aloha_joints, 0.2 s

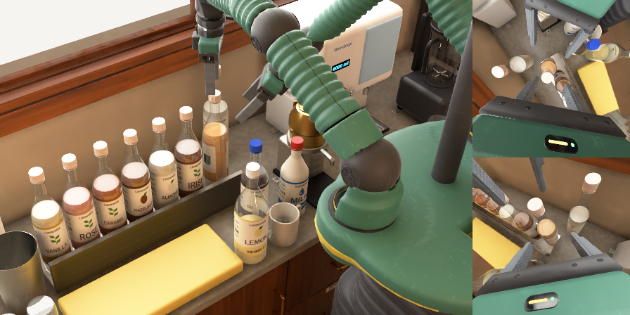R joints -6 46 21 98 -4 5 -22, 601 77 288, 42 39 -82, 68 -73 0, 92. L joints 4 56 21 50 -18 77 -119, 643 152 369, -1 0 -100, -75 66 1, 60. Torso joints 905. Base. Camera -504 919 1293, 61 -45 -65, -59 -81 1
[0.072, 0.977, 0.367, 0.870, -0.313, 1.344, -2.080, 0.55, -0.100, 0.798, 0.374, 1.719, -0.068, 0.090, -0.392, 0.84, 0.905, 0.000, 0.000, 0.000]

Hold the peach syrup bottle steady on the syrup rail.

[0.079, 1.018, 0.426, 0.831, -0.369, 1.348, -2.417, 0.55, 0.052, 0.974, 0.547, 1.677, -0.179, -0.025, -0.534, 0.84, 0.905, 0.000, 0.000, 0.000]
